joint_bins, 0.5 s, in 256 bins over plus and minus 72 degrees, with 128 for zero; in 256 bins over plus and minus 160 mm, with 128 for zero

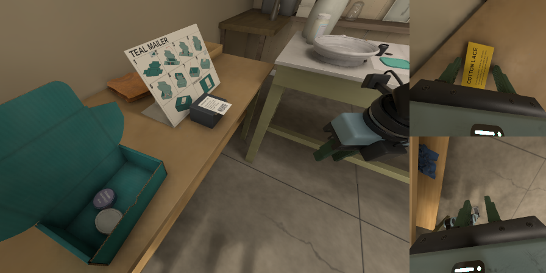R joints 138 66 -86 133 95 -94 67, 419 -274 162, 21 0 -98, 0 -100 0, 30. L joints 135 87 -116 54 110 -62 -34, 429 781 15, 33 2 -94, 7 -100 0, 69. Torso joints 298. Base. Head 0 48. Camera 226 0 437, 67 0 -74, 0 -100 0

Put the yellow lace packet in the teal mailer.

128 128 128 128 128 128 128 70 128 128 128 128 128 128 128 145 128 128 128 128 128 128
